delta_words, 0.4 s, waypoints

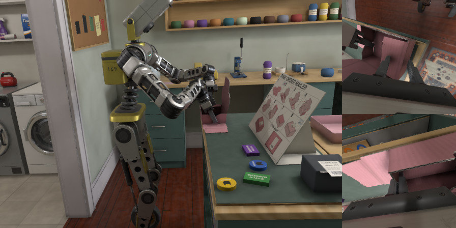R 202 482 1405, 42 91 -2, 4 0 100, 2. L 201 443 1570, -2 86 -50, 3 50 86, 46. Base. Camera 1375, -2 30 95, 100 5 0

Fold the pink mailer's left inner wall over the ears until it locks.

R away 1 tipaway 0 close 2 L down 20 near 6 tipaway 27 tipright 1 close 12 B500500500
